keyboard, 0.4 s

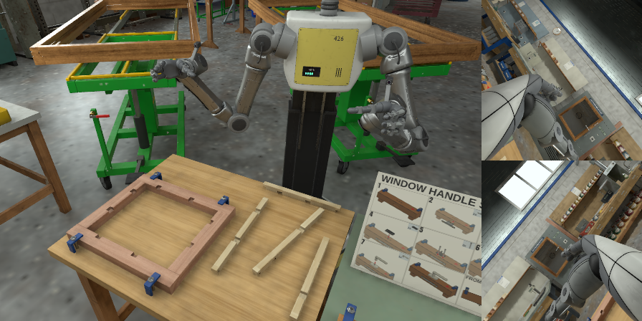R -223 357 1065, 29 -8 -95, -95 -12 -27, 104, tips 9 -10 133, 25 112 135, 7 113 135, -11 113 131. L 331 368 763, -91 -16 -39, -41 14 90, 104, tips 9 10 133, 25 -112 135, 6 -113 135, -11 -113 131. Base. Camera 821, 0 56 83, 100 0 0

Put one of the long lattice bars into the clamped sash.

R> a1 f1 L> a1 B 66 -76 0.0
